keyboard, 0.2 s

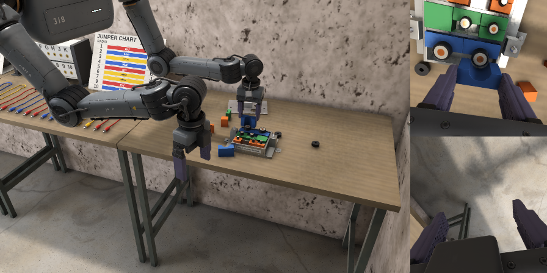R -44 556 718, 0 100 0, -59 0 -81, 94. L 157 671 1175, 0 100 0, -93 0 37, 58. Base. Camera 775, -1 55 84, 100 3 0

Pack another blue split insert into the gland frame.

L> f5 s1 x10
